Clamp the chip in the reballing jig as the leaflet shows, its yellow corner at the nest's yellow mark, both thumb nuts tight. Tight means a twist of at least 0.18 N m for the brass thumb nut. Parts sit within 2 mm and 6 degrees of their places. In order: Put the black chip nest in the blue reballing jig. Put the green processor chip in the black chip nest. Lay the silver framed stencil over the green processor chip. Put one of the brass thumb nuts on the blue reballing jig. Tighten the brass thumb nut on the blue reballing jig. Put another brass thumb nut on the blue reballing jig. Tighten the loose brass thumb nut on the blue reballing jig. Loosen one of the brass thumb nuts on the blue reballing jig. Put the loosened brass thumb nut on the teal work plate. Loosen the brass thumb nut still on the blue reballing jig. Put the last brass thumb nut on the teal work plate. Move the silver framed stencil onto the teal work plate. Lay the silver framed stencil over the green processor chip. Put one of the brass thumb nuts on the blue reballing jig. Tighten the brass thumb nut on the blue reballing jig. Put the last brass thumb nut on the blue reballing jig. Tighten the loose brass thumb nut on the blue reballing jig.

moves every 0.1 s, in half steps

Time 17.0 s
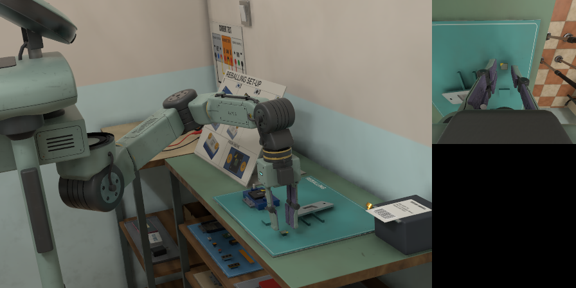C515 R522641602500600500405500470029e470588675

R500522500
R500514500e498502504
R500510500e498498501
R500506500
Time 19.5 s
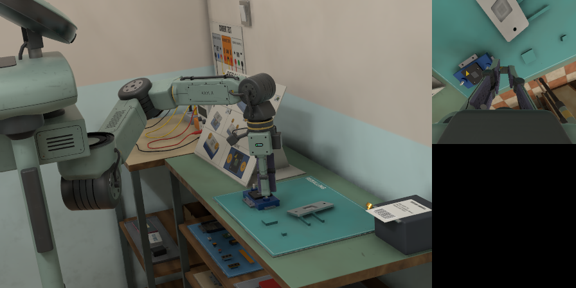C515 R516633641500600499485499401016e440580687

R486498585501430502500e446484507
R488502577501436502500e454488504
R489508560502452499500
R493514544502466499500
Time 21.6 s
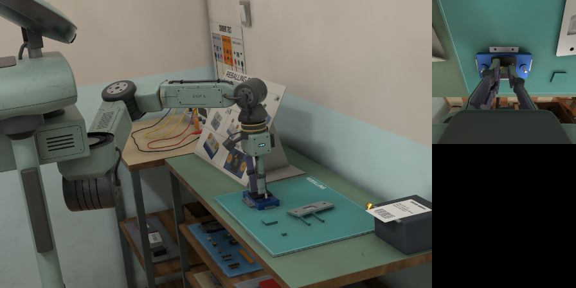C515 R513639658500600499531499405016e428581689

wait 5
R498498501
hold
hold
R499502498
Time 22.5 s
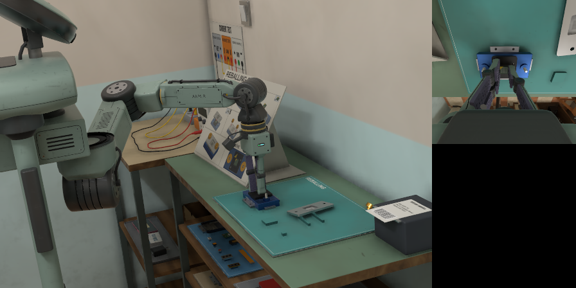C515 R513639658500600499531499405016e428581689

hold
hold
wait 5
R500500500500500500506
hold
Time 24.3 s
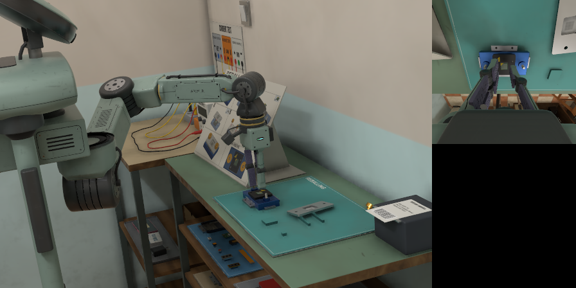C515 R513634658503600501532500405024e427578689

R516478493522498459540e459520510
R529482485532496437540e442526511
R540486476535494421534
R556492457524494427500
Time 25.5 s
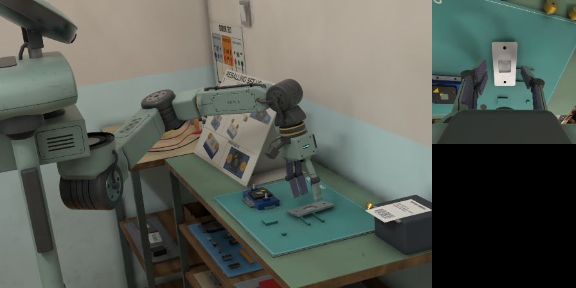C515 R542638635511599491545487412068e454589684

R503514493488500523500
R501508497
R500504500499500503500
hold
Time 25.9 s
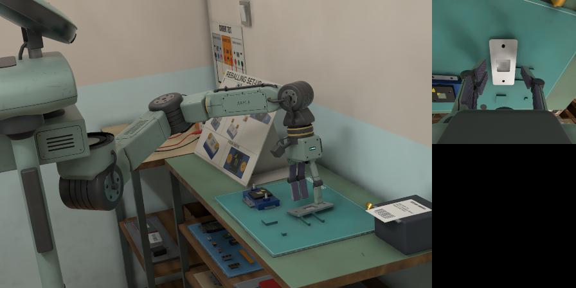C515 R542640634504599487546487412068e459591682

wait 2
R500502500
R500508500
R501512502e500498500
R503512501
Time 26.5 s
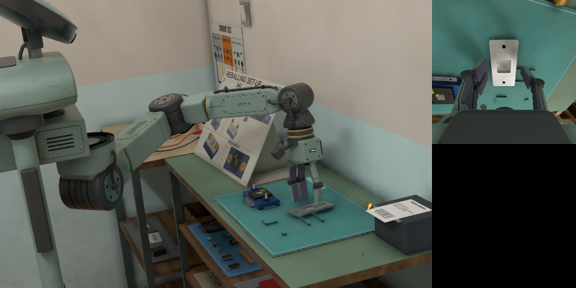C515 R542641634504599488546487412068e459591682

R502510499
R499512498
R500512500
R500512500
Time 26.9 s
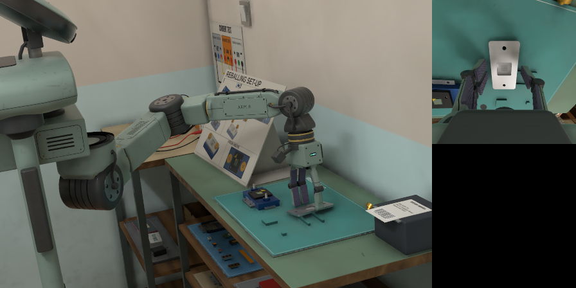C515 R542644634504599488546487412068e459592683

R501510497
R501508497
R500500500
hold
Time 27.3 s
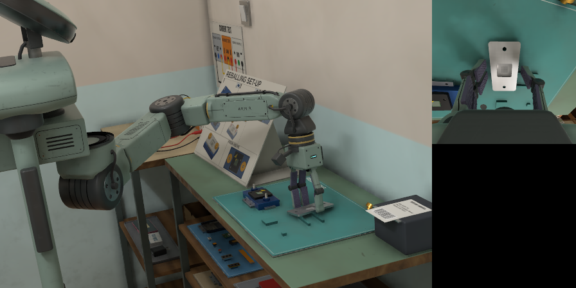C515 R542645634504599488546487412068e459593683

hold
hold
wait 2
R500500500500500500482
hold
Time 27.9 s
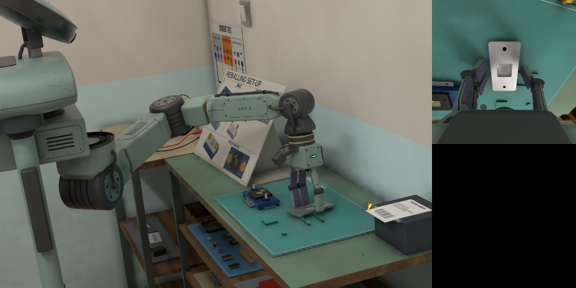C515 R542645634504599488546487412066e459593683

hold
hold
hold
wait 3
R501494497
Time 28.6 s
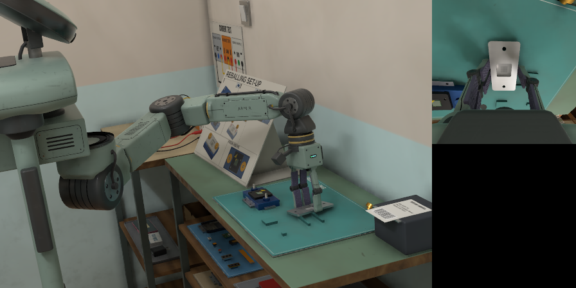C515 R542644634504599488546487412054e459593683

R501484497
R500474500
R498468504500502500500
R490462511502516499500
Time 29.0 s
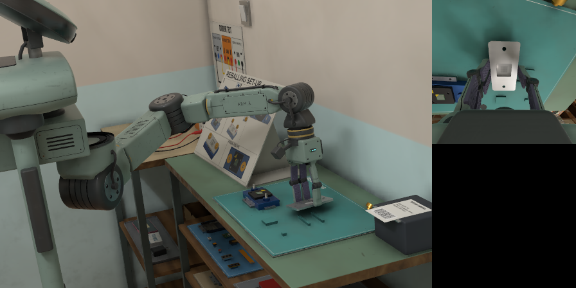C515 R542640634504599488545487412054e459591682

R480462517503536498500
R467466527506558494500e472492512
R456472536508576493500e465498516
R450478541509586495500e460506519
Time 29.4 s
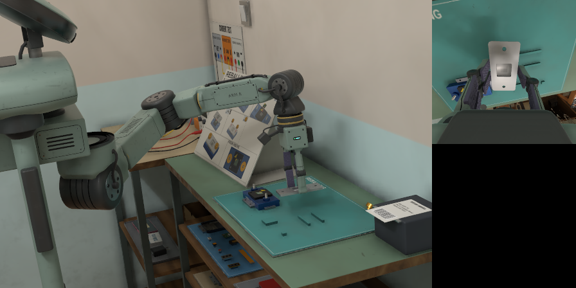C515 R537633639504599490514489402054e454589685

R450486541510588497500e462512518
R451492543510590497500e454498516
R451494543508590498500e447482513
R448498542509590499500e444482512
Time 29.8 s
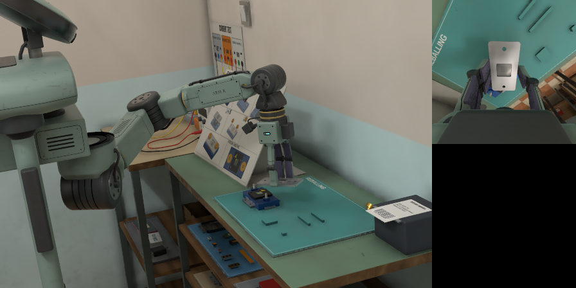C515 R526630648502600495450496413054e443589689

R451504539507586500500e445482509
R458510534505574501500e454494509
R468516528505560501500e466508509
R481518518503538501500e479516508
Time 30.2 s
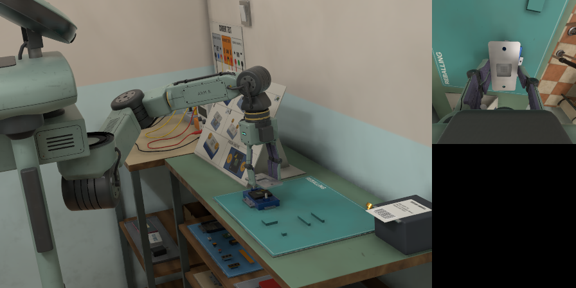C515 R516632656501600499409500460054e433588691

R489518509503520501500e493514504
hold
hold
hold
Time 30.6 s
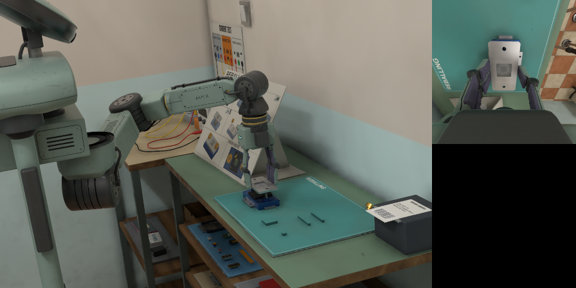C515 R514634658500600500405500468054e432590691

R500500500
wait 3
R498502501
R497504502
R495508503
R497510502
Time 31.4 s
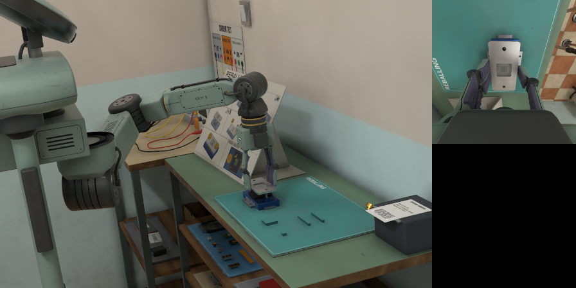C515 R513635658500600500405500468054e431591692

R498510501
R500508500
R500508500
R500510500
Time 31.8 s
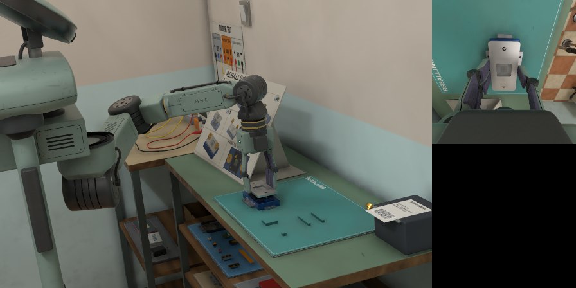C515 R513637658500600500405500468054e431592692

R500512500
R500510500
R500508500
hold
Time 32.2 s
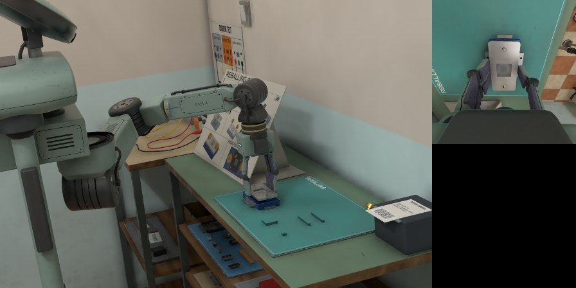C515 R513639658500600500405500468054e431593692

R500500500
hold
hold
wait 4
R500500500500500500510
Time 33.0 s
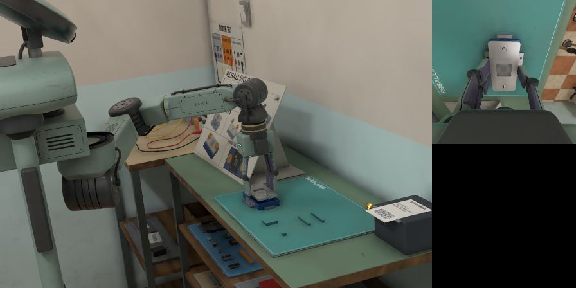C515 R513639658500600500405500468054e431593692

R500500500500500500508
hold
hold
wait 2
R500494500
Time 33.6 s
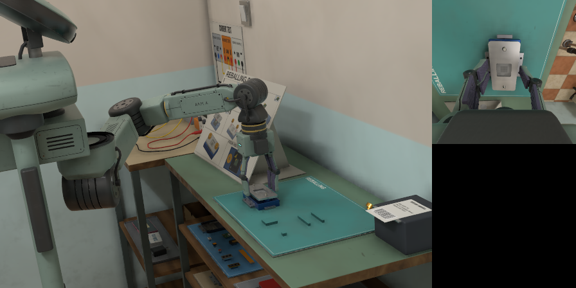C515 R513639658500600500405500468062e431593692

R500486500
R500480500
R502474499501500497478
R511468496507494484500
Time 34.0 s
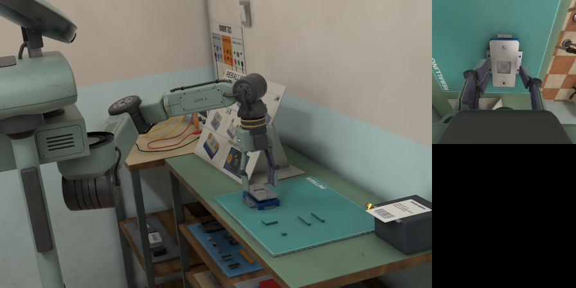C515 R514635658501600500405501468061e431592692

R525466492516486467500
R542472484521474446500e468488501
R557476478521466429500e464496503
R567480472510464427500e480514505
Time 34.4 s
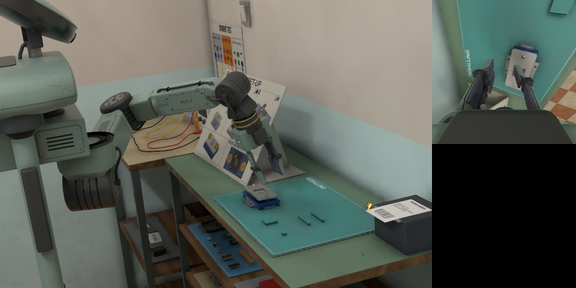C515 R522629655535592517420539455040e425589692

R576486467498462429500e509532507
R584492462480460442500e541542503
R590494456464460456500e568540497
R594500455456460468500
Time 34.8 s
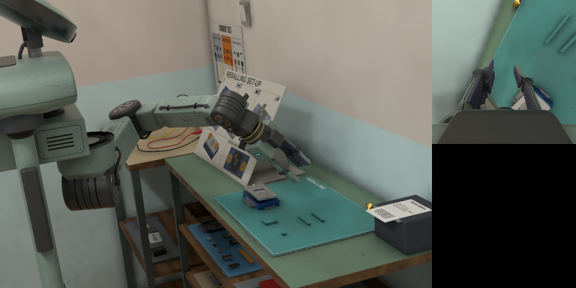C515 R539626647564573523459558430040e433596692

R594504455452460478500
R594510455449458484500
R590514456449458493500
R583518460453460514500
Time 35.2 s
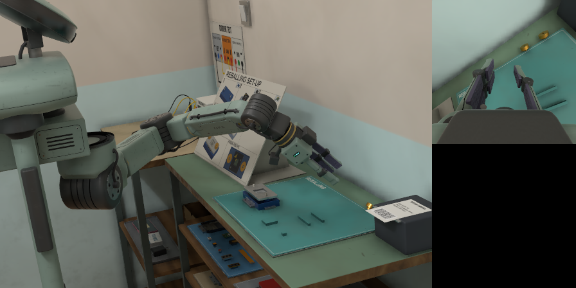C515 R559628638566573516490530405040e454606687

R575522462453460538500
R564524467459464552500e617476423
R548526471470468560500e608468412
R539524475477472560500e604470401
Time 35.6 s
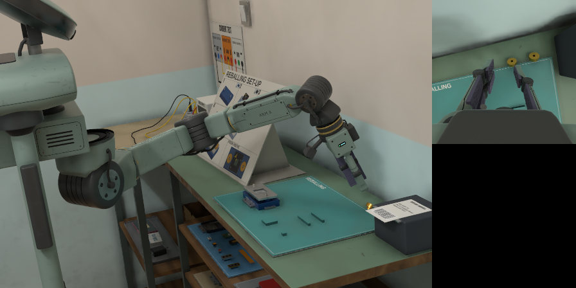C515 R573633631533594506512502401040e479602671

R530526480484478556500
R520520490491486540500
R509520495497492523500
R503514498499496510500
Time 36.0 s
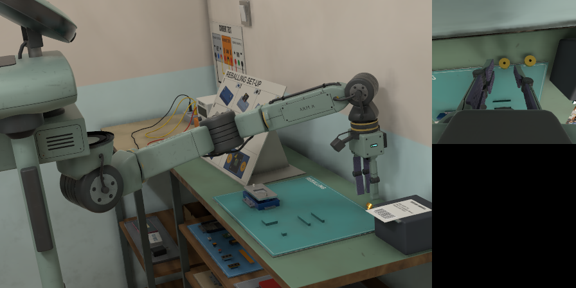C515 R577637627503600500523499403040e493600653

hold
R501502502
hold
hold
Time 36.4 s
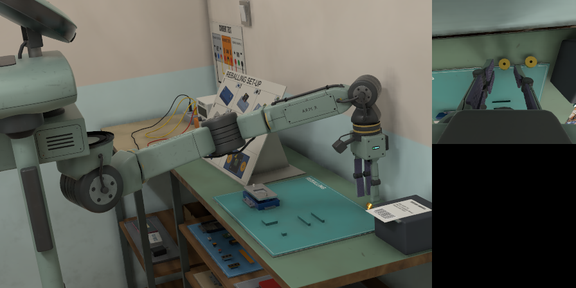C515 R578639627500600499524499403040e494600652

hold
hold
R500502500500498500500
R500508500500496500500
R502510499500496500500
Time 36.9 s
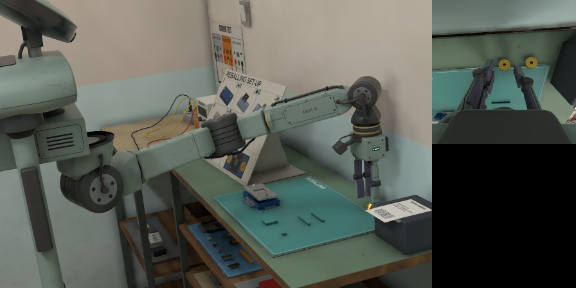C515 R578640627500600500526500403040e494601653

R502512499500494500500
R502512499500494500500
R500512500
R500510500
